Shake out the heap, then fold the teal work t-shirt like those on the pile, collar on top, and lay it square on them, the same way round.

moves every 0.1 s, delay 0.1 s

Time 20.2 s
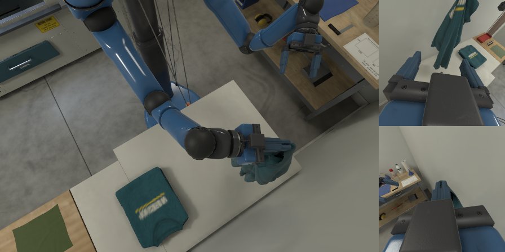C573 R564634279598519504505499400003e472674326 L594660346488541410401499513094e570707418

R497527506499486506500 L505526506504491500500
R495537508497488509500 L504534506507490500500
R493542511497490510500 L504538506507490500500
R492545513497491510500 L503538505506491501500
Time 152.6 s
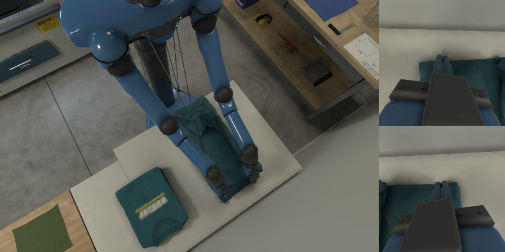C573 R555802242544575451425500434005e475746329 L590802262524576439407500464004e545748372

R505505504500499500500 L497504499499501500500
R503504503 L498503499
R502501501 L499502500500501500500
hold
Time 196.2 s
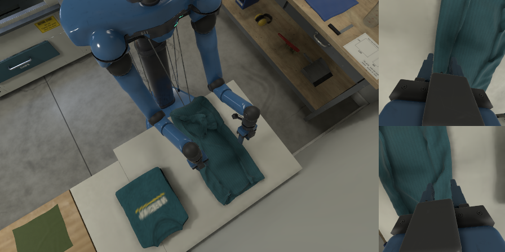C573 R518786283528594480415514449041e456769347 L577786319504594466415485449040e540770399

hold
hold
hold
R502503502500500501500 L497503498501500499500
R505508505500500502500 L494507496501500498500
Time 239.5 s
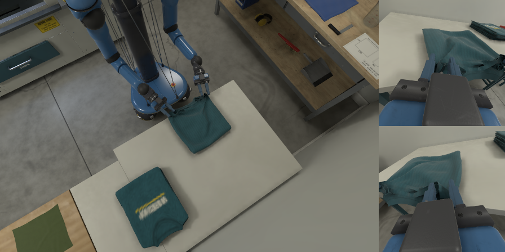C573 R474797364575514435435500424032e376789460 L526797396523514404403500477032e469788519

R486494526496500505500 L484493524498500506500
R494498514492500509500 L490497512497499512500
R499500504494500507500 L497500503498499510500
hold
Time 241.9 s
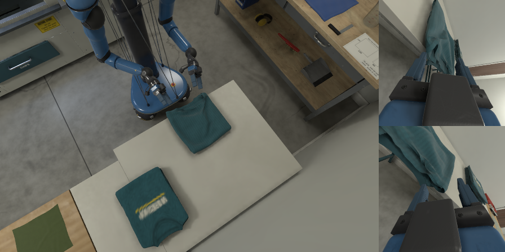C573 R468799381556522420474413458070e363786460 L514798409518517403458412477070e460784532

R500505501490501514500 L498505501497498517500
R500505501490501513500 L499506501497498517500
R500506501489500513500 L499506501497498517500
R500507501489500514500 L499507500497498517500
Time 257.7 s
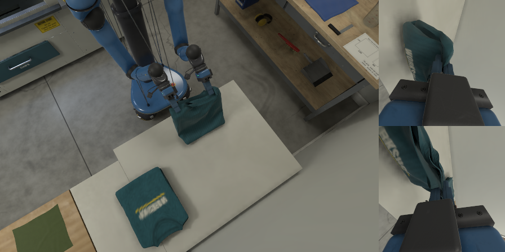C573 R486751350546548425525412459009e416781427 L530752375542556428528417451007e490780467

R498466502 L498465503497499498500
R498466503499500499500 L497465504497500498500
R498467504 L497465505498500498500
R497467505 L497465507498499498500
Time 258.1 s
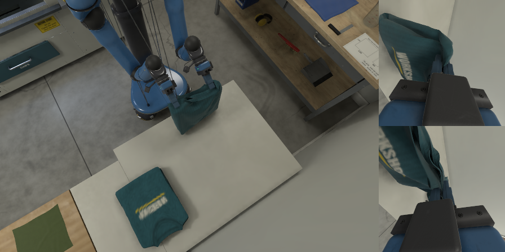C573 R486736350546548425525412459009e424775421 L530737376543552426527415455007e492775459

R495467507 L495466508497499499500
R494469508 L494468509497500499500
R495475507 L495474508498500498500
R497482506499500500500 L497482507498499499500
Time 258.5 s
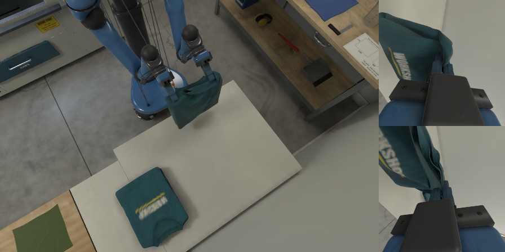C573 R484722353546547425525412459009e432768415 L528722380545549425525413459007e493769451

R498491503 L499491504
R499497501
L500499500
hold
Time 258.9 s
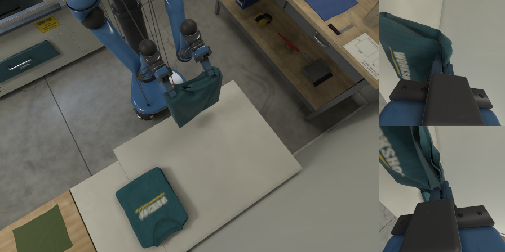C573 R483718355546547425525412460009e435765414 L527717381546547425525412460007e494766448

hold
hold
hold
hold
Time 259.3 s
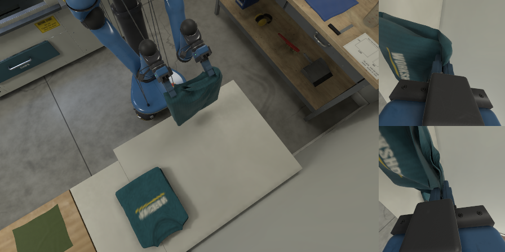C573 R483717355546547425525412460009e435765414 L527717381546547425525412460007e494766448

hold
hold
hold
hold
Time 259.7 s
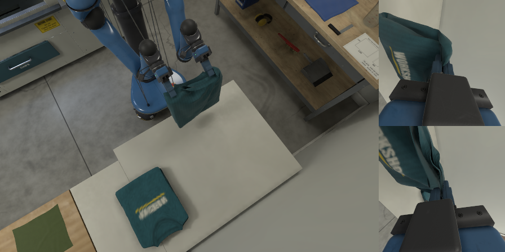C573 R483718355546547425525412460009e435765414 L527717381546547425525412460007e494766448

hold
hold
hold
hold
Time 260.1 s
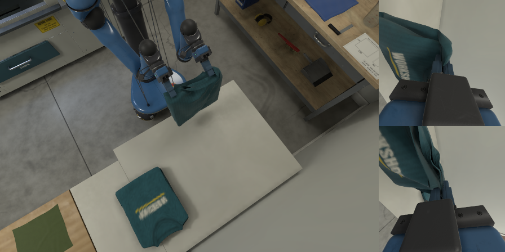C573 R483718355546547425525412460009e435765414 L527717381546547425525412460007e494766448

B501499500
B502495500
B504488500
L498500498500500499500 B507480500
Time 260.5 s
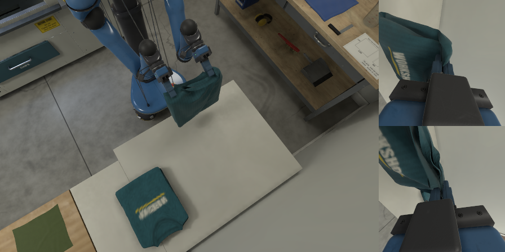C573 R482717354546547425525412460009e433765412 L527717381546547424525412460007e492766446

B510472500
B513465500
L498499498 B515459500
B517454500
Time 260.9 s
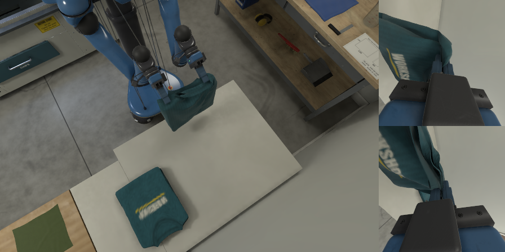C573 R473717342546547425525412460009e423765400 L517717369546547424524412460007e482766433

B519449500
B520445501
B522441501
B523438500
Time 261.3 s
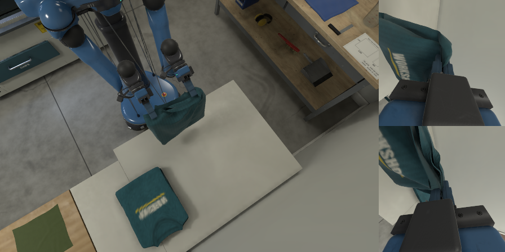C573 R458717323546547425525412460009e407765379 L502717350546547425525412460007e466766413

B523436500
B523435500
B524435500
B524437500
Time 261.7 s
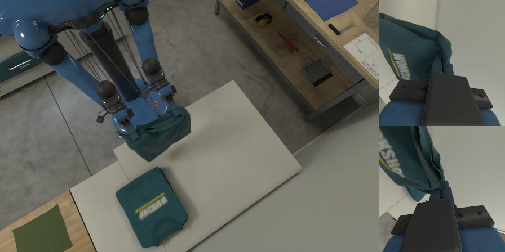C573 R438718299546547425525412460009e388765355 L482717326546547425524412460007e447766389

B522439500
B521441500
B520444500
B519449500
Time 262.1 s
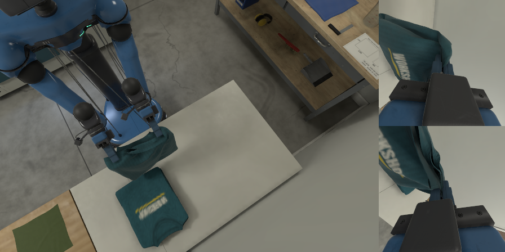C573 R420718276546547425525412460009e370765333 L465717303546547425524412460007e429766367

B517454501
B515460500
B513466500
B510473500
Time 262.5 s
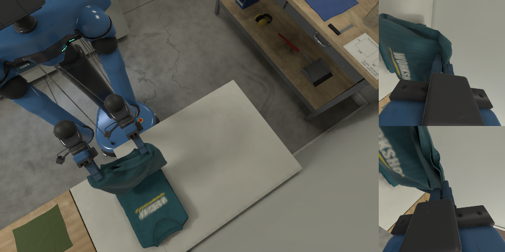C573 R408718261546547425525412460009e361765321 L453717288546547425524412460007e419766355

B507480500
B504488500
L501499503
hold
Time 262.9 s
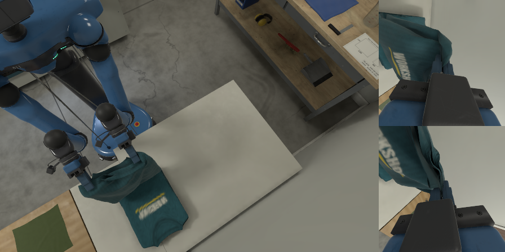C573 R402718253547547425525412460009e354765313 L446717280546547425524412460007e413766347

hold
hold
hold
hold
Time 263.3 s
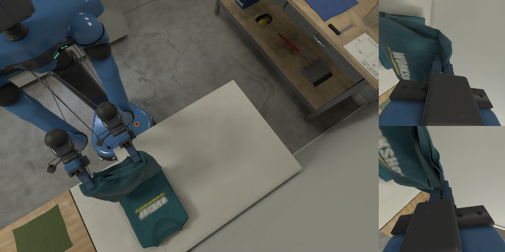C573 R403717254546547425525412460009e354765313 L447717281546547425525412460007e413766347

hold
hold
hold
hold
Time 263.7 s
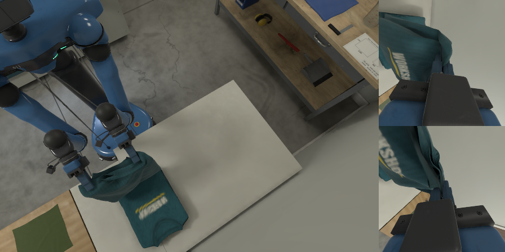C573 R403717254546547425525412460009e354765313 L447717281546547425524412460007e413766347

hold
hold
hold
hold
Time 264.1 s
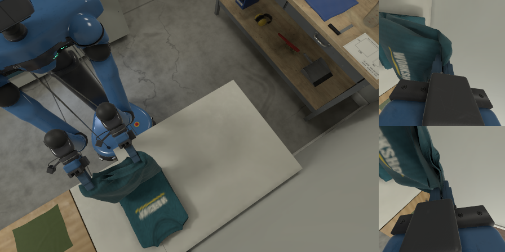C573 R403718254546547425525412460009e354765313 L447717281546547425524412460007e413766347

hold
hold
hold
R498501503 L499502501
R497504506 L499506502
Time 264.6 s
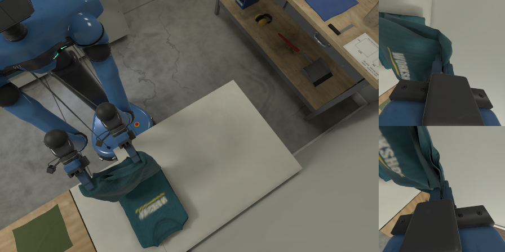C573 R403718254546547425525412460009e354766314 L447718281546547425524412460007e413767348

R495507509 L499510503
R494509510 L498512504
R495512508 L498514503
R497514506501501500500 L499515502501500500500
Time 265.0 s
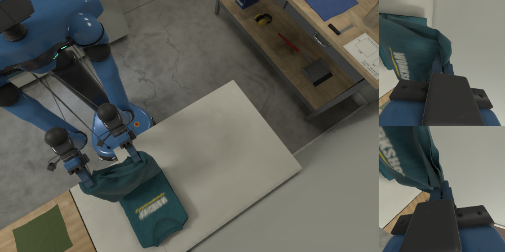C573 R401721258546547425525412460009e351770317 L446722282546547425524412460007e411771353

R498515504502501501500 L499516501
R499516502 L500516500501500501500
R501515499502500501500 L501516499502500501500
R503514495502500501500 L502514497502500501500
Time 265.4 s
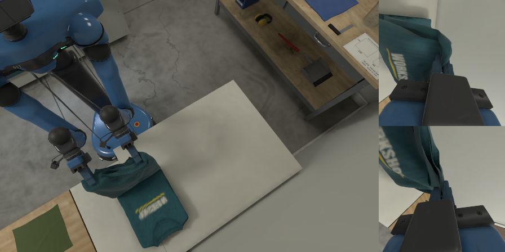C573 R400728259545549425525413458009e347773320 L446730282546549426525413458007e410774357

R504513492502500501500 L503512494502500502500
R505512491502500502500 L504512493502500502500
R506511490503500502500 L505511493503500501500
R506510490503499502500 L505510493503500501500
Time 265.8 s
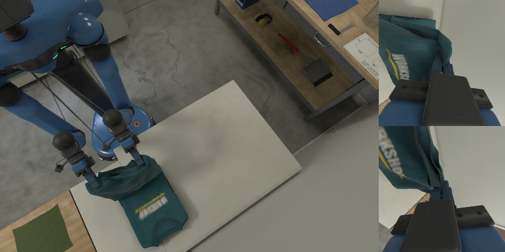C573 R402733256544552427527415456009e346774320 L447735280545552427527415456007e410775358

R506510490503499502500 L505509492503500502500
R506509489503500502500 L505508491503500502500
R507508489503500502500 L506507491503500502500
R507507489503500502500 L506507491503500502500
